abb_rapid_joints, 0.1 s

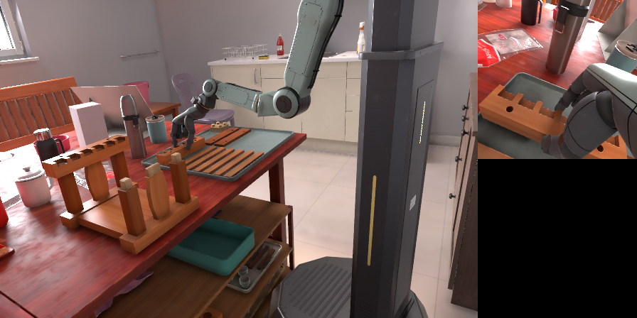R joints -4 13 88 22 -66 -3, 650 151 55, -7 34 -94, 98 20 0, 26, tips 19 24 149, 19 87 150, 8 52 77, -13 50 69. Torso joints 651. Base. Camera -407 902 469, 65 -66 -36, -73 -68 -9
MoveAbsJ [-3.9,12.9,88.1,22.5,-66.1,-3.2], vmax, fine, tool0;
g_MoveTo 26.5;
Set_thumb [19.3,24.1,148.6];
Set_index [19.3,87.0,150.2];
Set_middle [8.4,52.4,77.2];
Set_ring [-13.4,49.6,69.4];
Set_torso [650.6];
Set_base [0.0,0.0,0.0];

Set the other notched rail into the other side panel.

MoveAbsJ [-4.1,13.1,91.7,21.8,-69.7,-1.5], vmax, fine, tool0;
g_MoveTo 11.3;
Set_thumb [20.6,47.3,143.5];
Set_index [22.7,63.6,144.8];
Set_middle [8.4,53.2,76.6];
Set_ring [-13.3,50.2,67.9];
Set_base [-0.2,0.0,0.0];
